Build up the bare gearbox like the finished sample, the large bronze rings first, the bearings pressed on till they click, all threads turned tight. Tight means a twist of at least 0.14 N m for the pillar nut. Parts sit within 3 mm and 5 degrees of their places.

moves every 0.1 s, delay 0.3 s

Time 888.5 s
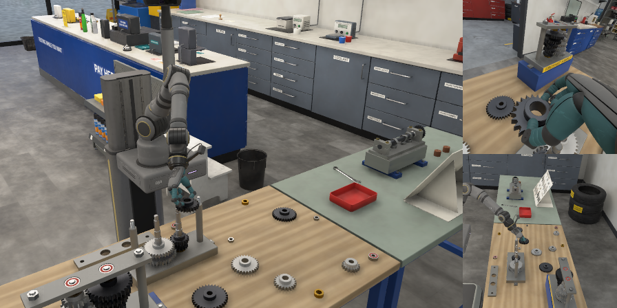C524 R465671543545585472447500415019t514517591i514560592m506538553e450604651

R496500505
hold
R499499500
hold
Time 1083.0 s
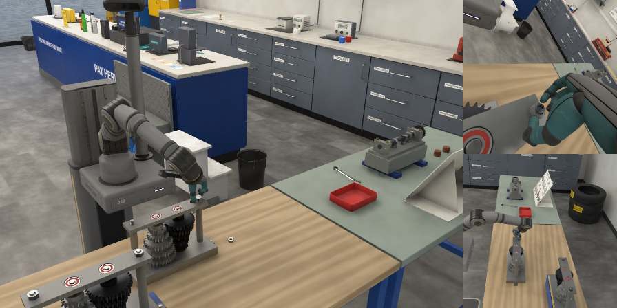C524 R474680562501600500537500593016t514520590i514560591m506537562e409617590

hold
R500501500500496500500t501505500i501495500
R500502500500493500500
hold
Ri500495500
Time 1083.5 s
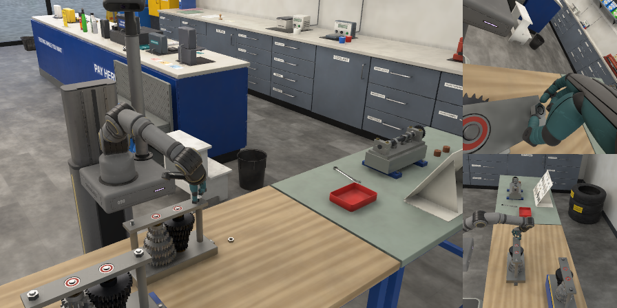C524 R473680562500600500527500596016t514520590i514560591m506537562e412620588

R500500500500499500500t500497500
R500500500500501500500i500496500
R500500500500512500500t500499500i500499500
R499500499500525500500t500503499i500498499m500500499
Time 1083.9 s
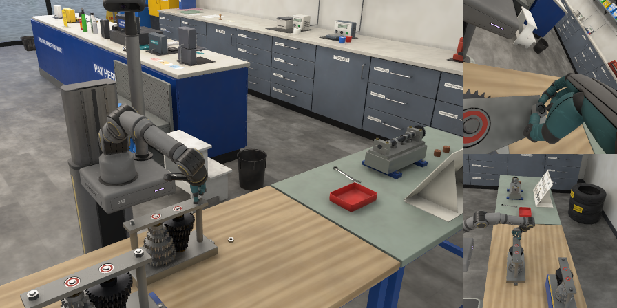C524 R474681562500600500521500598009t514524590i515554591m506537562e414622588

R499499499500542500500t501506498i501496497m500500497
R499499500500553500500t500506498
R499499500500560500500t501506498i501494498m500500497
R499499500500563499500m500500497
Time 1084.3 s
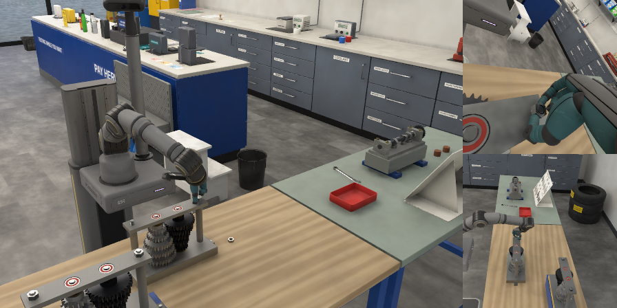C524 R474681562500600500533500594010t514522590i515552592m506537562e411619588

R499499500500563499500
R498499500500563500500m500500497
R498500500500562500500
R498500501500560500500
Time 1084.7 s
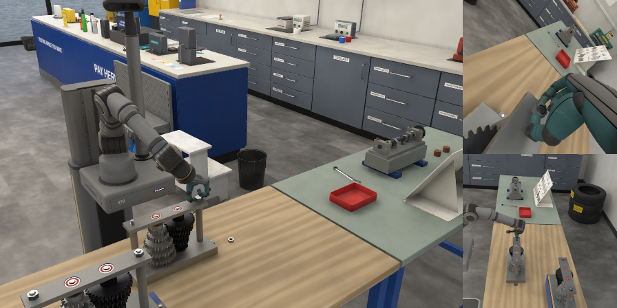C524 R474681562500600500586500551007t514524590i515551591m506537558e402606598

R498500501500553500500m500500498
R498500501500544500500
R499500501499538500500
R499500501499536500500e512497522
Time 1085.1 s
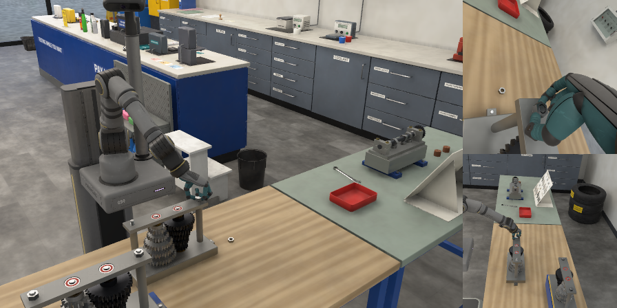C524 R473681562499600500597501477007t514525590i515552592m506537555e400597615

R499500501499536500500
R499500501500537500500e517500518
R499500501499540501500
R499499501499547501500
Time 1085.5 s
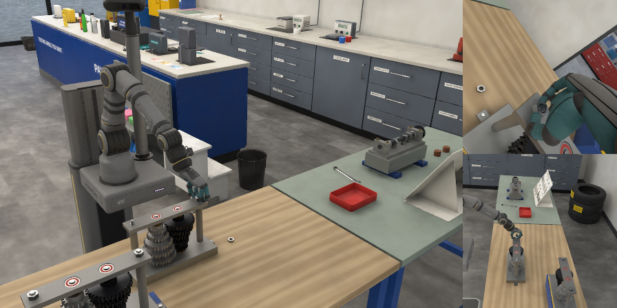C524 R473681562500600501573501432007t514526590i515553592m506537554e402595624

R499499500499555501500
R499499500498561501500t501503499m500501499
R499499501498563501500i501493497
R500499501499563501500
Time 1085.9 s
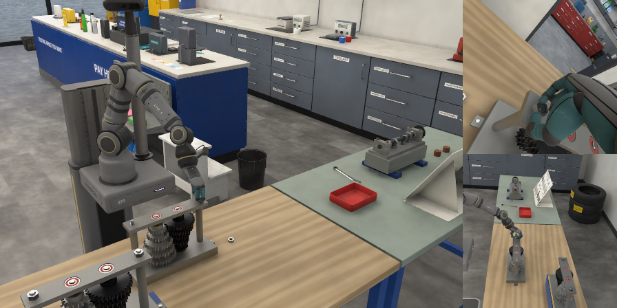C524 R473681562500600502532502405007t514526590i515553592m506537554e409596629

R500499501500563501500
R500500502500563501500
R500500502500561501500
R500500502500552501500
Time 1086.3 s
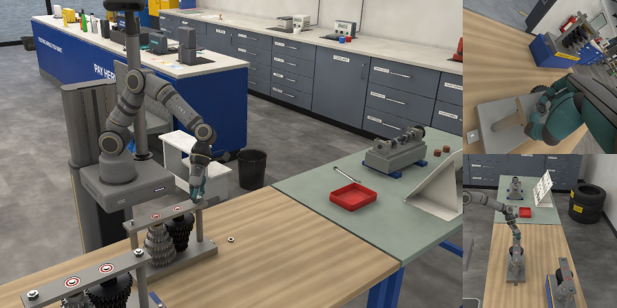C524 R473681562501600500458501409007t515525590i515552592m506538553e424602630

R500500501500541501500t500503499i501495498
R500499501500524500500t500501499i500498499
R500498501t500499500i500501500
R500497501t500498500
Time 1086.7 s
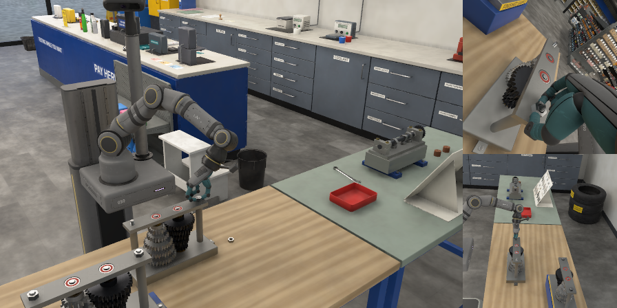C524 R473681562500600500407500463008t515525590i515552591m506538553e438615624

R500497500501498500500t500497500i500502500
R500498499500488500500i500502500
R499499499500475500500t499496500i499505499m500500501
R499499500500459500500i499505499m500499504
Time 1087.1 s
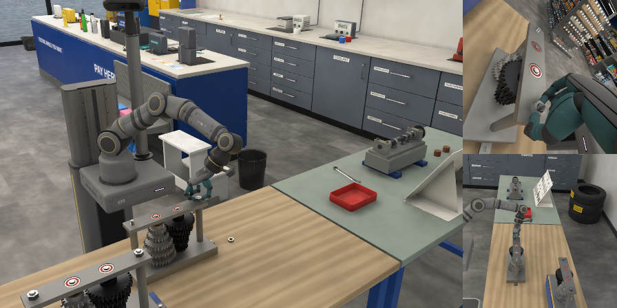C524 R473681563500600500401500484009t515524590i515554592m506538553e440619620

R498499500500447500500m500500505
R498499499500441500500i500501500m500500505
R498499499500438500500m500500505
R499499499500438500500
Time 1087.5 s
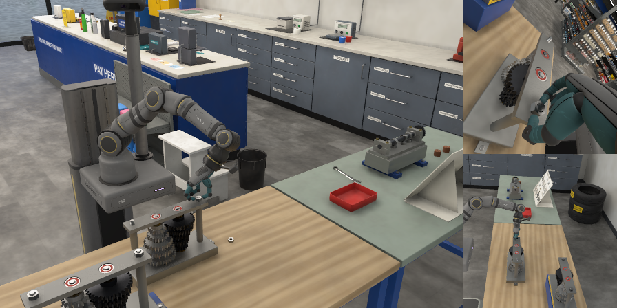C524 R474680563500600500409500459015t515520590i514558591m506538554e437614624

R500500500500438500500m500499504
R500500500500438499500
R499500499500439499500
R499500499500447499500
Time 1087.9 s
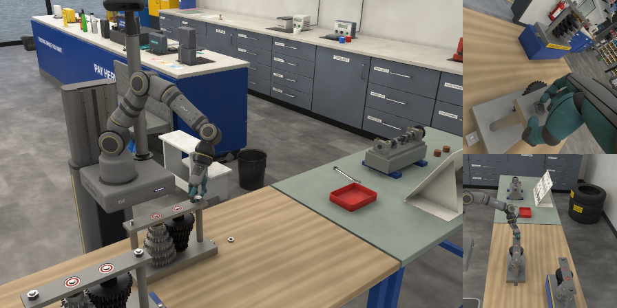C524 R473680562500600501462500408017t514519590i514559591m506537560e423602630

R499499499500456499500
R499499498500462499500
R499499497500464499500e484499486
R499499497500464499500
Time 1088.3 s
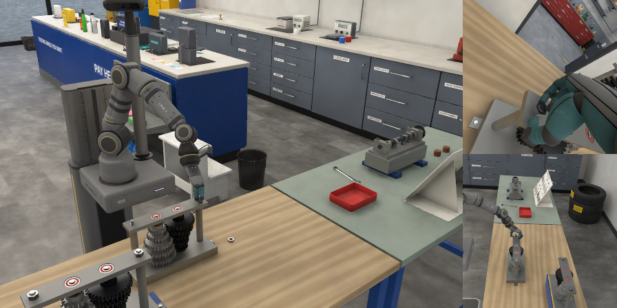C524 R473681563499600501535501406016t514519590i514559591m506537563e408596629

R500499498501464499500e487502479
R501499499501462499500
R501499498501455499500
R502498499501446499500
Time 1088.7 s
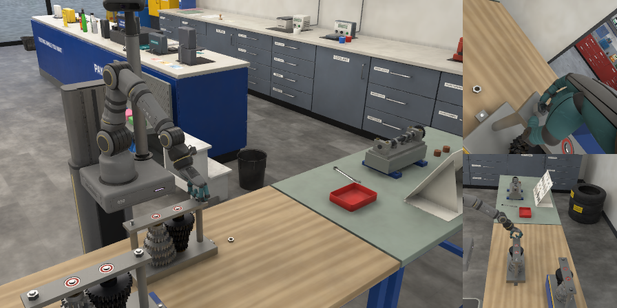C524 R473681563499600500573500432016t514519590i514559591m506537563e403595625

R502498499501439498500
R501498499502437498500
R500499499502437499500
R499500499501438500500
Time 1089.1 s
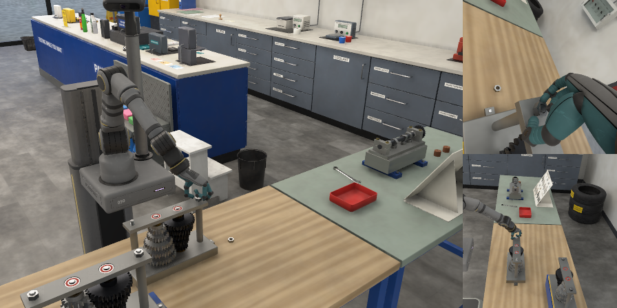C524 R473680563498600499598501480016t514519590i514559591m506537563e400597616

R500500499501438500500
R499500499501440500500
R499501499501449500500
R499501500501461501500
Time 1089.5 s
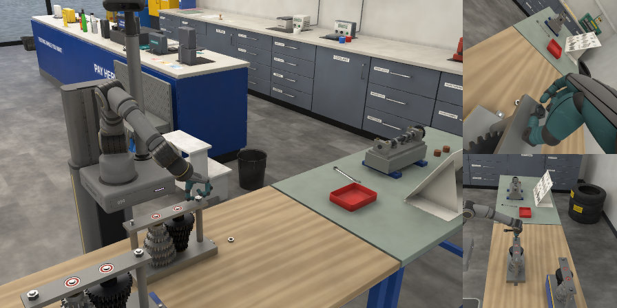C524 R474680563500600499583500555016t514519590i514559591m506537563e403606599

R499500500500477501500
hold
hold
hold
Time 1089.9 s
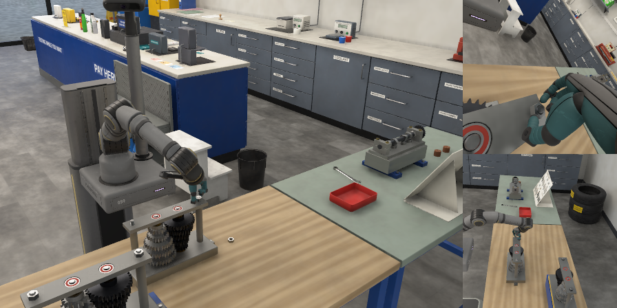C524 R474680562501600500533500595016t514519590i514559591m506537563e412619589

R500501500t500503500i500497500
R500502500500501500500t500505500i500495500
R500502500
R500501500500501500500i500495500
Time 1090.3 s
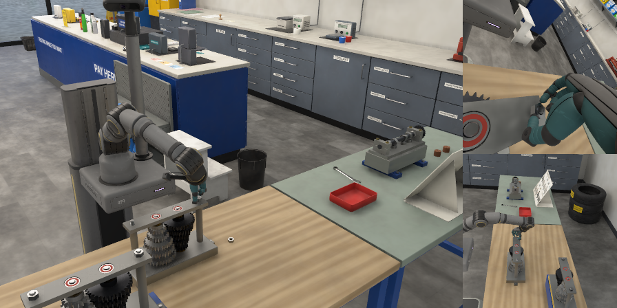C524 R474680562500600500524500597016t514519590i514559591m506537563e414621588

Rt500499500i501495500
R500500500500502500500t500497500i501495500
R499500500500512500500i501495500
R499500499500525500500t500501499i500499499m500500499
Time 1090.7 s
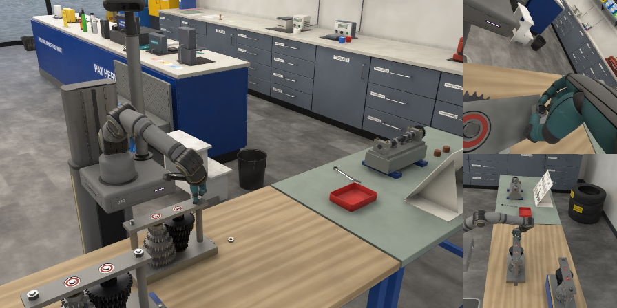C524 R474681562500600500525500597009t514523590i515554591m506537563e414621588

R499500499500541500500t500505499i500498498m500500498
R499499499500553500500t501507498i501496497m500500497
R499499499500560500500
R499499500500562499500t501506498i501494498m500500497
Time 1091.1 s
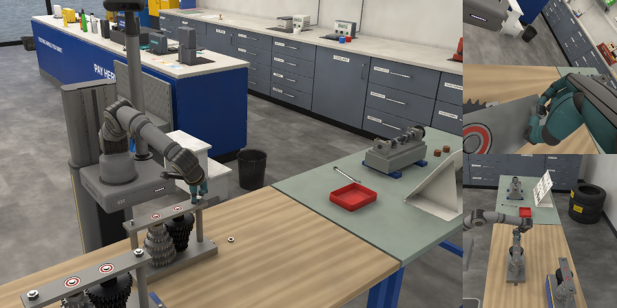C524 R474681563500600500543500590010t514521590i515551591m506537562e411618589

R499499500500562499500
R498500500500562500500m500500497
R498500500500560500500
R498500501500558500500
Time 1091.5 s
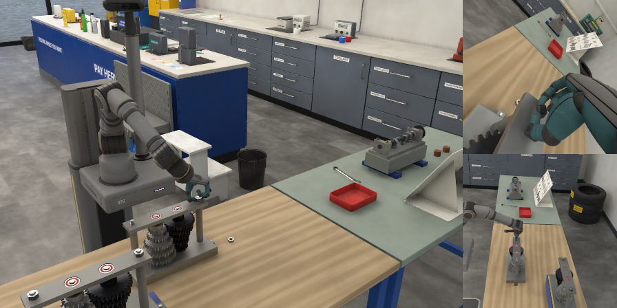C524 R474681562500600500592500539007t514524590i516551591m506537559e402605600

R498500501500551500500m500500497
R498500501500543500500
R499500501499538500500
R499500501499536500500e512498521
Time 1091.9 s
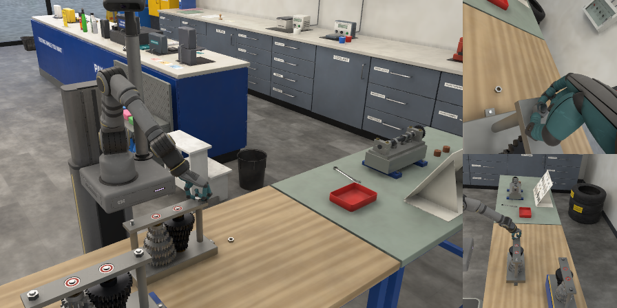C524 R473681562499600501594501466007t514525590i515552592m506537557e400597616

R499500501499536500500t501503499m500501499
R499500501500537500500e517501517
R498500500499539501500
R499500501499546501500
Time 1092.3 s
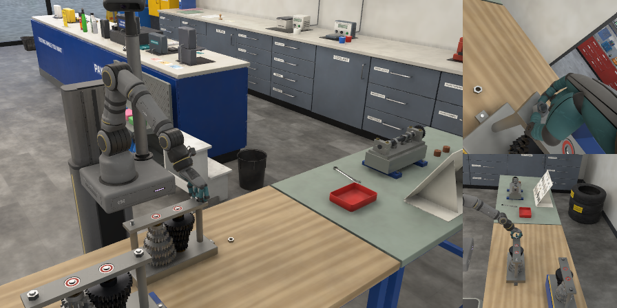C524 R473681562500600501568500426007t514525590i515553592m506537554e403595624

R498500500499555502500m500500499
R499499501499560501500
R499499501498562502500
R499500501499562502500
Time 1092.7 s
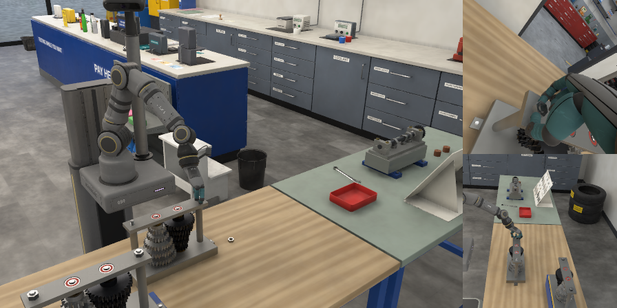C524 R473681562501600502522501403007t514525590i515553592m506538553e409596629

R500500502499563502500
R500500502500562501500
R500500502500560501500
R500500502500551500500
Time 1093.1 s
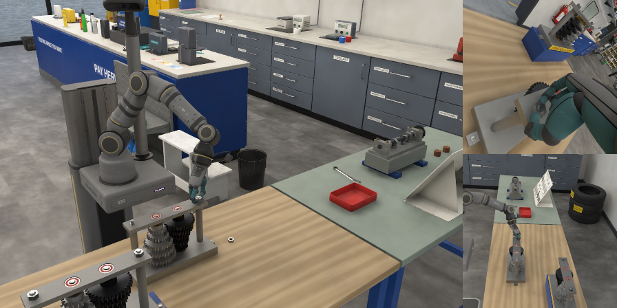C524 R473681562501600500448501415007t515525590i515552592m506538552e424603630

R500500501500540500500t500503499i501495498
R500499501500524500500t500501499i500498499
R500498501t500499500i500501500
Rt500498500i500501500
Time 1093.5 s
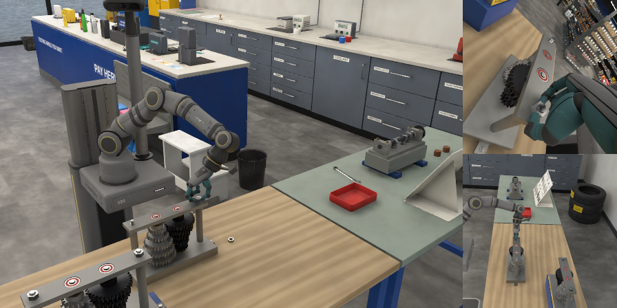C524 R473681562500600500405500469007t515525590i515552592m506538552e438615624

R500497500500498500500i500501500
R500498500500488500500t500497500i500502500
R500499499500475500500t499495500i499506499m500500502
R499499499500459500500t499497500i499506499m500499505
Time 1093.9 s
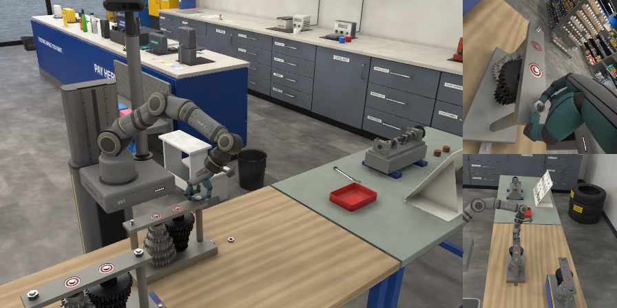C524 R473681563500600500401500484010t515523590i515554592m506538552e441620620

R498499499500447500500m500498506
R498499499500440500500i499501500m500499506
R499499500500438500500m500500505
R499499500500438500500i500499500
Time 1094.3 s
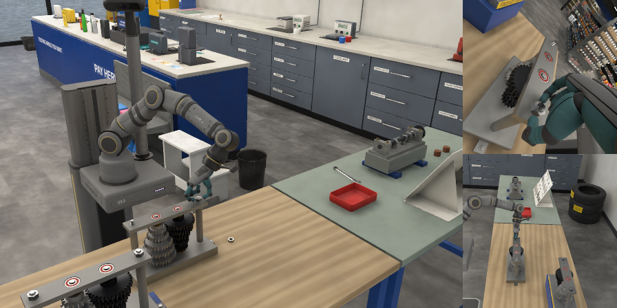C524 R474681563500600500413500451016t515519590i514559591m506537555e438615624

R500500500500438500500m500500502
R500500499500438499500
R500500499500440499500
R499499499500447499500
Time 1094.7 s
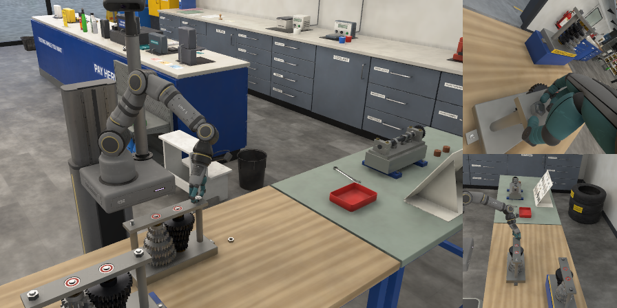C524 R473680563500600500471500404016t514519590i514560592m506536561e423602630

R499499499500455499500m500500501
R499499498500461499500
R499499498500463499500e484499485
R499499497500464499500
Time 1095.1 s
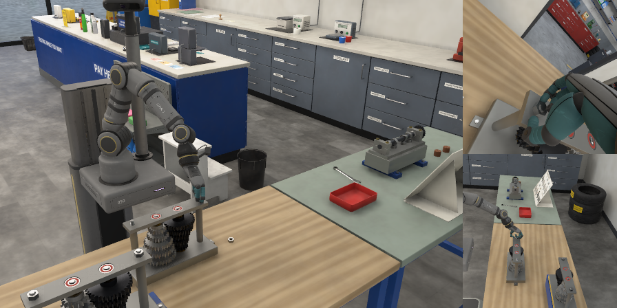C524 R473681563499600500541501409016t514519590i514559591m506536562e409596629

R499499498501464500500e487502478
R501499498501462499500
R502499499501454499500
R502498499501445498500
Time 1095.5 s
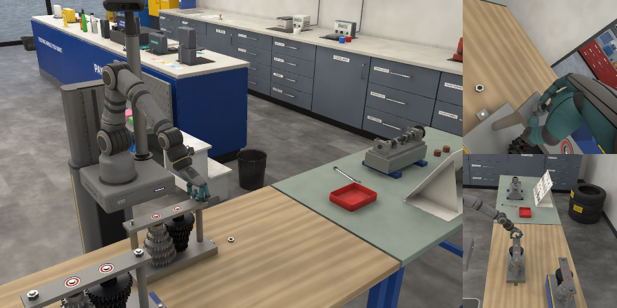C524 R473681563499600499578500437016t514519590i514559591m506536563e403595625

R502498499502439498500
R501498499502437498500
R501499499502437499500
R500500499501438500500
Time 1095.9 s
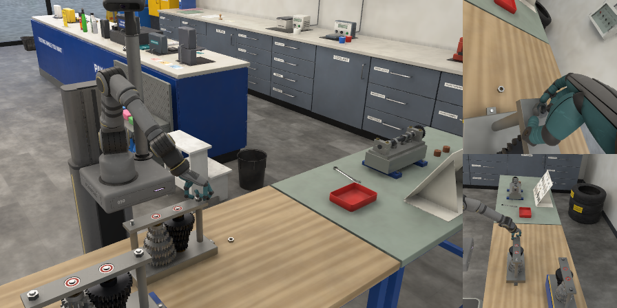C524 R473681563499600499600501491016t514519590i514559591m506536563e400597615

R499500499501438500500
R499500500501441500500
R499500499501450500500
R499500500501462501500
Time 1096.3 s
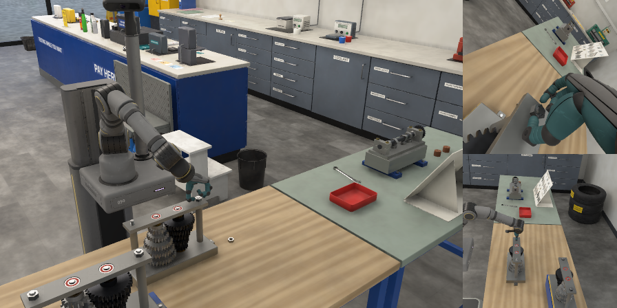C524 R474680562500600499577501564016t514519590i514559591m506536563e403607598

R499500500500479501500
R499500500500491501500
hold
hold
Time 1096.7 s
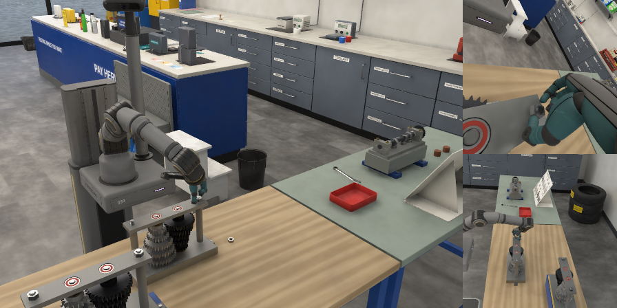C524 R474680562501600500528500596016t514519590i514559591m506536563e411619589

R500501500500499500500t500501500i500499500
R500502500500498500500t500505500i500495500
R500502500
Ri500495500
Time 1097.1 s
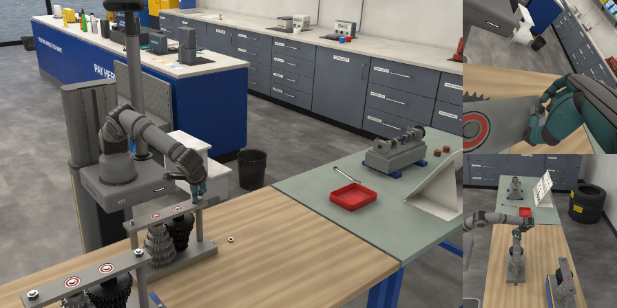C524 R474680562500600500524500597016t514519590i514559591m506536563e413621588

Rt500499500i501495500
R499500500500502500500t500497500i501495500
R499500500500512500500i501495500
R499500499500525500500t500500499i500499500
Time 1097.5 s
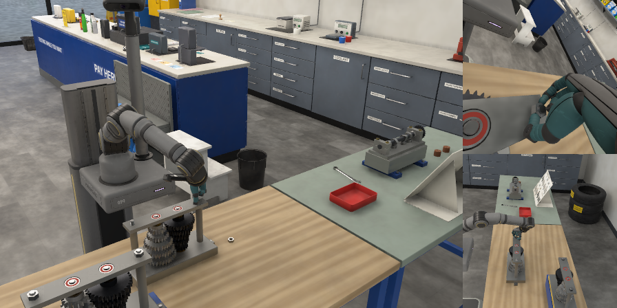C524 R474681562500600500523500597009t514523591i515554592m506536563e414621588

R499500499500541500500t500504499i500498498m500500499
R499500499500553500500t500506498i500496497m500500497
R499499499500560500500t501506498i501495497
R499499500500563499500t501506499i501494498m500500497
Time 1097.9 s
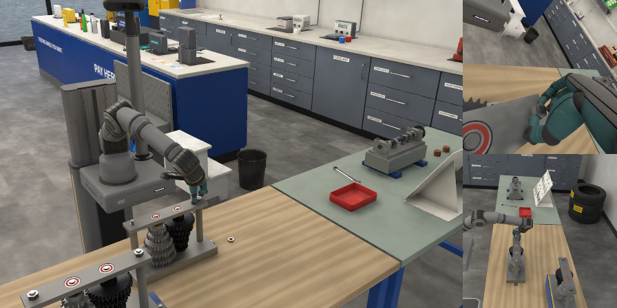C524 R474681563500600500540500591010t514521590i515551592m506536563e411619589

R499499500500563499500m500500497
R499499500500563500500t501505498
R499500500500562500500m500500497
R498500500500560500500
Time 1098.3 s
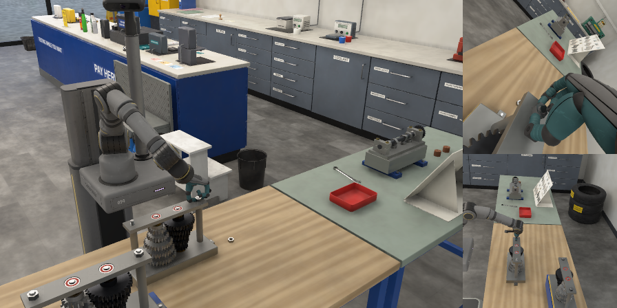C524 R474681562500600500591500541007t514524590i515551591m506536559e402606599

R498500501500553500500
R498500501500544500500m500500497
R499500501499538500500e511496525
R499501501499536500500
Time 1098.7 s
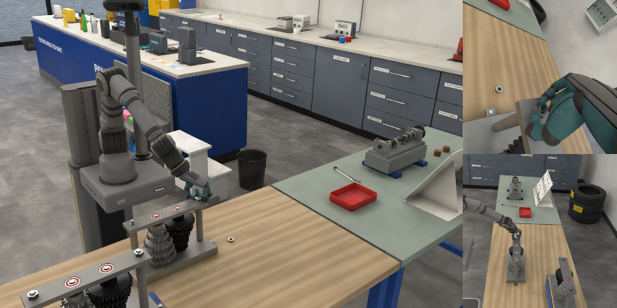C524 R474681562499600500594501467007t514525590i515552592m506536556e400597615

R499500501499537500500e515499521
R498500501500537500500m500501499
R498500501499539500500
R498500500499546500500
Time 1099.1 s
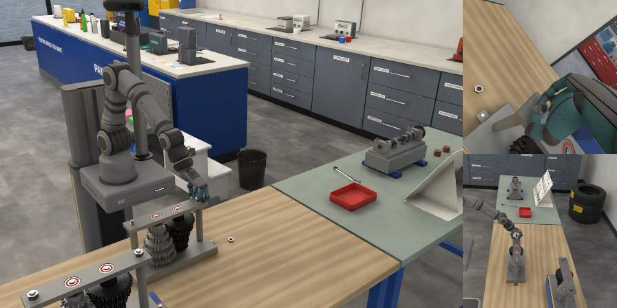C524 R474681562500600501568501427006t514525590i515552591m506536554e403595624

R498500500499555501500
R498500500499561501500
R499500501499563501500
R499500501499563501500
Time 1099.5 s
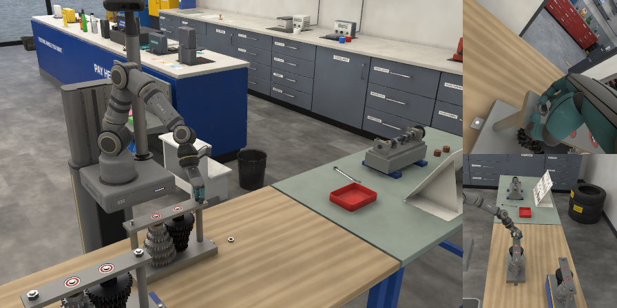C524 R474681562501600501524501403007t515525590i515553592m506537553e409596629

R499500501499563501500
R499500502500563501500
R500500502500561501500
R500501502500552501500
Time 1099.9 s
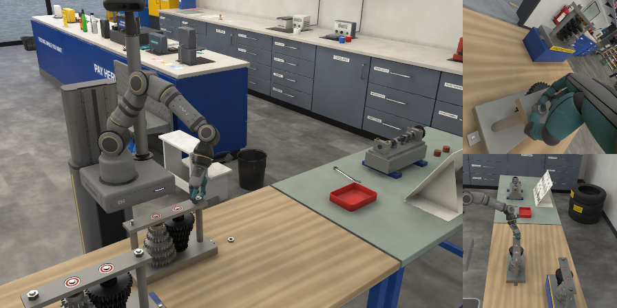C524 R473681562501600500449501414007t515525590i515552592m506537553e424602630

R500500501500540500500t499503499i501495498
R500500501500524500500t499501500i500498500
R500499501t500499500i500501500
R500498501t500499500
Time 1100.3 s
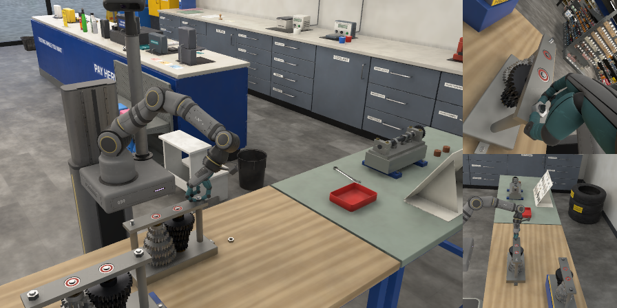C524 R473681562500600500405500469007t515525590i515552592m506537553e438616623

R500498501501498500500t500498500i499502500
R499498501501488500500t500497500i499502499
R499498500500475500500t500495500i499506499m500500501
R499499500500459500500t499497500i499506499m500499505
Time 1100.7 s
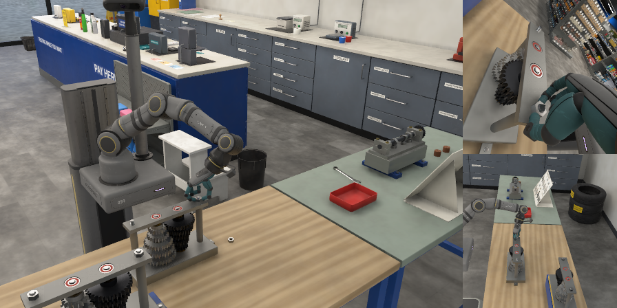C524 R474681562500600500401500484009t515524590i515554592m506537553e441620620

R499499499500447500500i499504500m500499507
R499499499500440500500i500501500m500499507
R499499500500437499500i500499500m499500505
R499499500500437499500
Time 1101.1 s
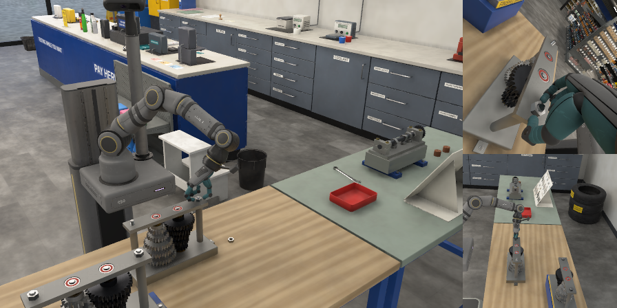C524 R474681563500600500412500452016t515520590i514560591m506537555e438615624

R499500500500437499500
R499500500500438500500
R499500500500439500500m500500501
R499499499500447499500
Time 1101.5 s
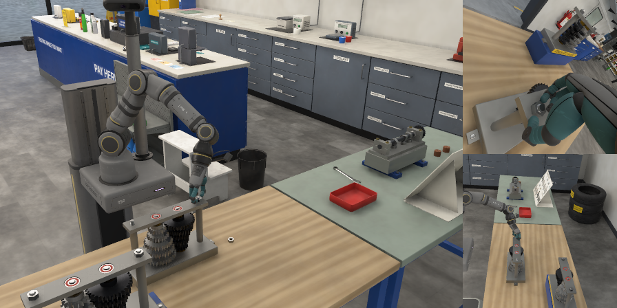C524 R473681563500600501471501404016t514520590i514559591m505536561e423602630

R499499498500455499500
R499499498500462499500
R499500498500464499500e484499486
R499499498500465499500
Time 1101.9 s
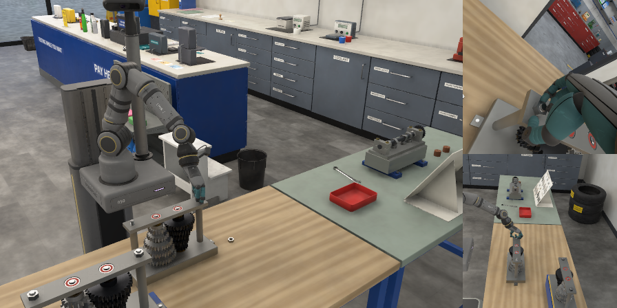C524 R473681563499600501541501409015t514520590i514559591m505536562e409596629

R499499498500465499500e487502479
R501499499501462499500
R501499498501454499500
R502498499501445499500
